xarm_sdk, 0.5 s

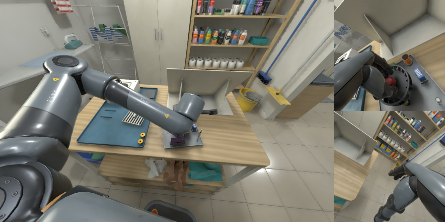R 380 -418 372, 1 0 -100, 100 0 1, 96, tips 17 -13 122, 29 106 123, 6 107 125, -18 107 121. L 488 36 85, 0 -2 -100, -92 -40 1, 30, tips 16 -23 124, 26 -70 125, 6 -70 125, -13 -40 67. Base. Head 15 45. Camera 129 21 510, 68 18 -71, 25 -97 0
right.set_servo_cartesian([380.3, -418.4, 371.8, 179.5, 0.1, 90.3])
right.set_gripper_position(850)
right.move_thumb(16.9, -12.7, 121.9)
right.move_index(29.1, 106.0, 123.5)
right.move_middle(5.6, 107.0, 124.6)
right.move_ring(-18.0, 106.8, 121.1)
left.set_servo_cartesian([487.8, 36.2, 84.9, 179.6, -1.1, -66.6])
left.set_gripper_position(269)
left.move_thumb(16.5, -23.2, 123.9)
left.move_index(25.6, -70.0, 124.5)
left.move_middle(5.6, -70.1, 124.7)
left.move_ring(-13.1, -40.3, 66.6)
base.move(0.0, 0.0, 0.0)
head.move(14.6, 45.2)

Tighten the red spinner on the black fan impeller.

right.set_servo_cartesian([380.3, -418.7, 371.7, 179.5, 0.0, 90.3])
right.move_thumb(16.8, -12.7, 121.9)
right.move_index(29.1, 105.9, 123.5)
left.set_servo_cartesian([487.6, 37.1, 84.4, 179.7, -0.4, -33.5])
left.set_gripper_position(135)
left.move_thumb(17.8, -35.3, 122.2)
left.move_index(25.2, -63.5, 124.6)
left.move_middle(5.6, -62.3, 123.7)
left.move_ring(-13.1, -40.3, 65.6)
